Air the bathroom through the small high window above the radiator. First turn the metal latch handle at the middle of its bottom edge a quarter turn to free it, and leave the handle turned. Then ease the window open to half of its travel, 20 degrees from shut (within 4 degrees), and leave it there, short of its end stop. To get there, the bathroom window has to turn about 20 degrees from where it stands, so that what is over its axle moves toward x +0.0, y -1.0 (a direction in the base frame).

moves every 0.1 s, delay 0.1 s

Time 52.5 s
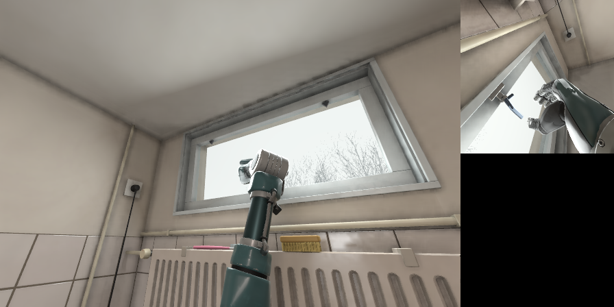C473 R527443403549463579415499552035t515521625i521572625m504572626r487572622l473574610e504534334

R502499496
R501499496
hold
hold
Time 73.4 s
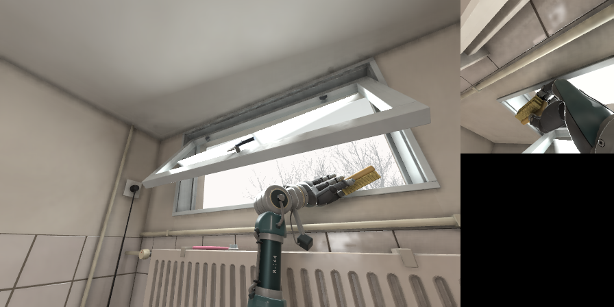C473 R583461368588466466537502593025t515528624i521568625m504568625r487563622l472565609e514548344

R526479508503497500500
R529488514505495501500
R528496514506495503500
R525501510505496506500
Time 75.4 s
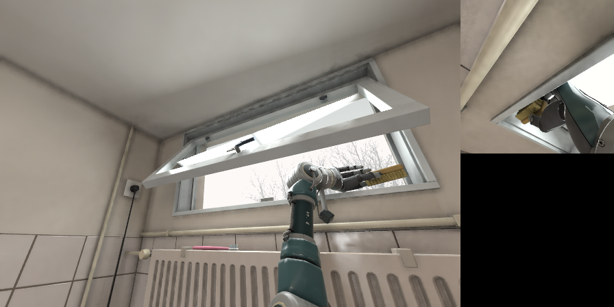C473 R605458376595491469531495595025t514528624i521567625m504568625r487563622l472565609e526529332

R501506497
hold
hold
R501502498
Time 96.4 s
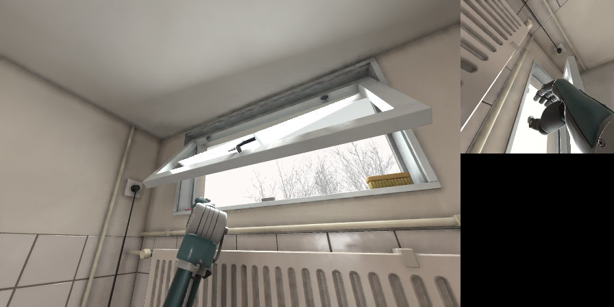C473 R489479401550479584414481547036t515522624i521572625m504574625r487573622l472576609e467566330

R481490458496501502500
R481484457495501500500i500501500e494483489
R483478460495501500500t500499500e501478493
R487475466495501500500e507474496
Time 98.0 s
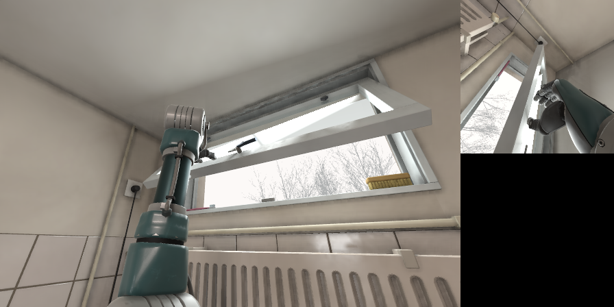C473 R482438380551487585414485549037t515521624i521573626m504573625r487573622l472576609e480524312

R505495500
R507493506500500499500
R508497508
R507503507
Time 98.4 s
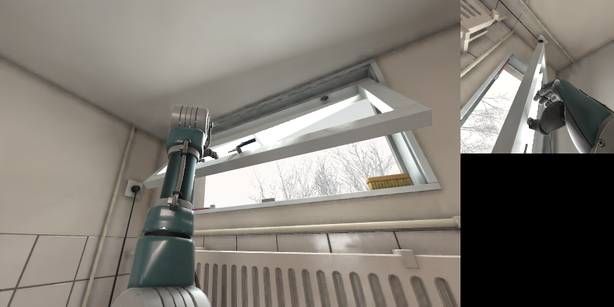C473 R484436382551487585414486550037t515521624i521573626m504573625r487573622l472576609e482522312

R504506506
R504506505
R506509509
R509512513t503500500
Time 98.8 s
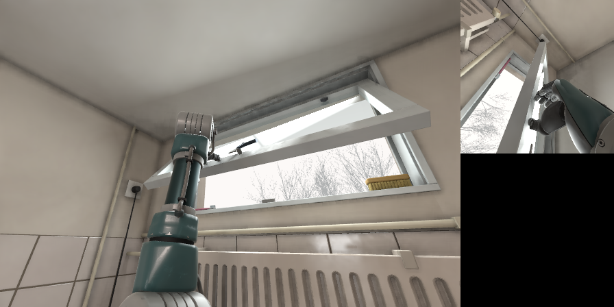C473 R486438386551486585414485549037t512521624i520573625m504573625r487573622l472576609e483524317

R511514517t504500500
R513515520t505500500
R514516522
R516517524t506501501i502501500
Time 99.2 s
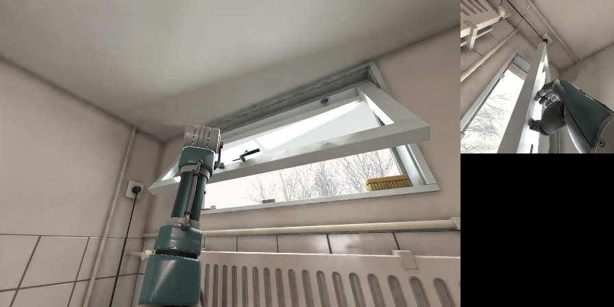C473 R490443392551486585414485549038t512520624i520572625m504573625r487573622l472576609e483529322

R517517526
R518517527t507501501
R517516527
R517514525t507502500
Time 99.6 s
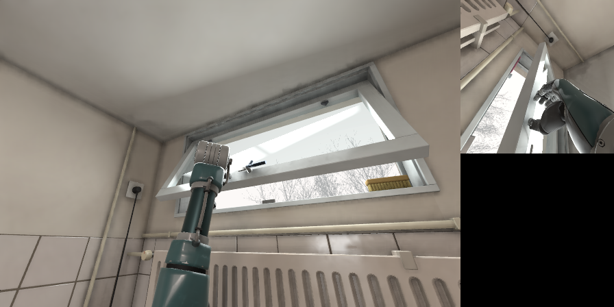C473 R494448400551486585414485549038t513520625i521572625m504573625r487573622l472576609e484533326

R516512523t508502500
R514511521
R513510519t508502500
R512509517t509502500
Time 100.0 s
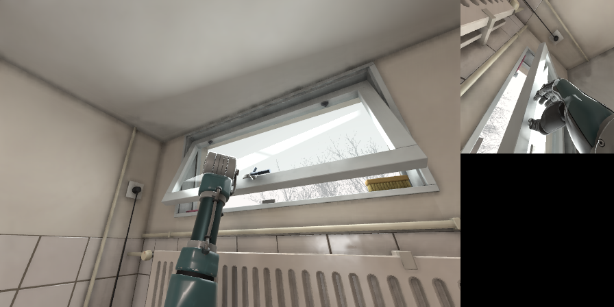C473 R499451407552486584414485550038t513520625i521573625m504573625r487573622l472576609e487535331

R509507514
hold
Rt510502500i500501501
Rt510503500
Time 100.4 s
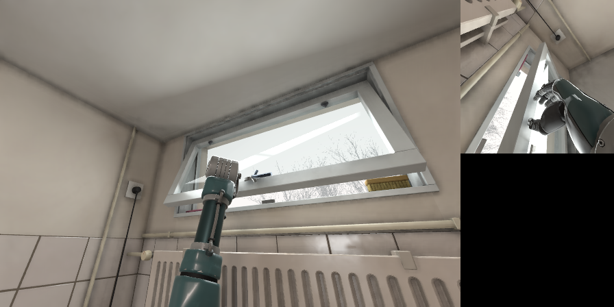C473 R500452408552486584414486550038t514520625i522572625m504573625r487573622l472576609e488536331

R505504506t510501500i500503501m500502500r500502500l500502500
R501503499t510495499i500510500m500507500r500507500l500507500
R495501490t510487499i500518499m500513500r500513500l500512500
R490499481t508478499i500519499m500516500r500516500l501514499e486502493
R486499472t504474499i500515500m500517500r500517500l501514497
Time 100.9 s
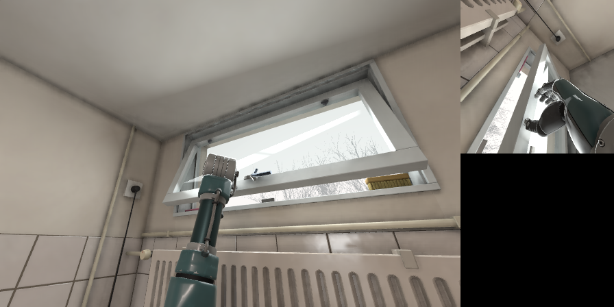C473 R498453405552487585414486550055t523513624i521585625m504582625r487583622l472585610e486536328

R482505465t494486500
R481515464t491496501l500505498
R481523468t492503501
R484525473
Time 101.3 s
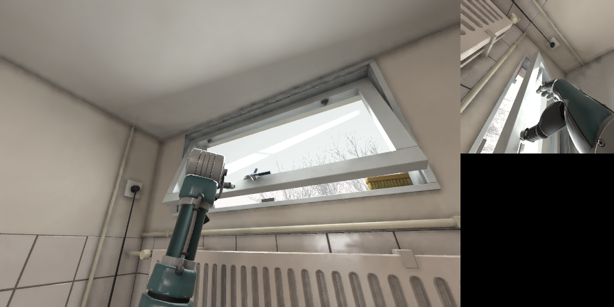C473 R490457392551486585414486549086t518495624i522596626m504596625r487596622l473596607e477541327

R491517482
R498507491t499501500
hold
hold
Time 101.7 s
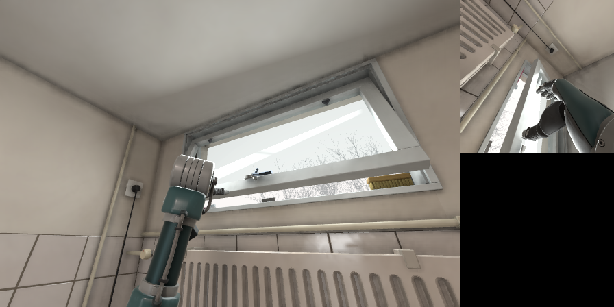C473 R487464386551486585414486550084t515498625i522596626m504596625r487597622l472597606e471549327

hold
hold
hold
hold
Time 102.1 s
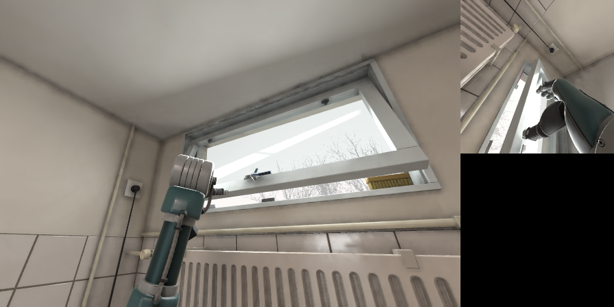C473 R486463386551487585414486550084t515498625i522596626m504596625r487597622l472597606e471549327

hold
hold
hold
hold
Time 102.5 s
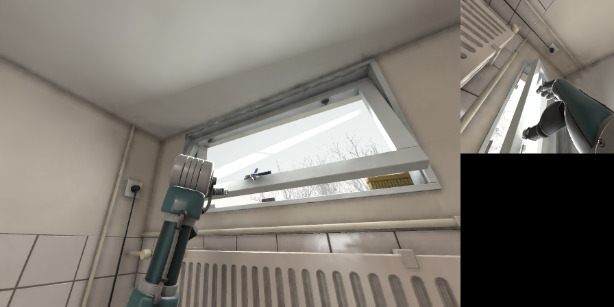C473 R487463386551487585414486550084t515498625i522596626m504596625r487597622l472597606e471549326

hold
hold
hold
hold
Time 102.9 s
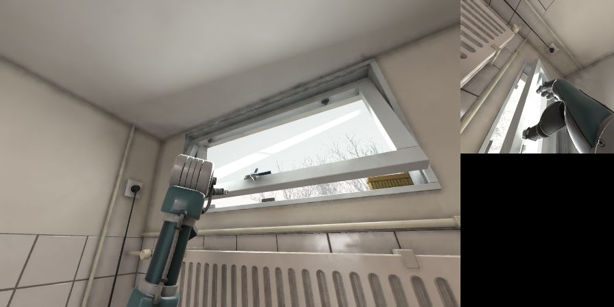C473 R487463386551487585414486550084t515498625i522596626m504596625r487597622l472597606e471549326

done
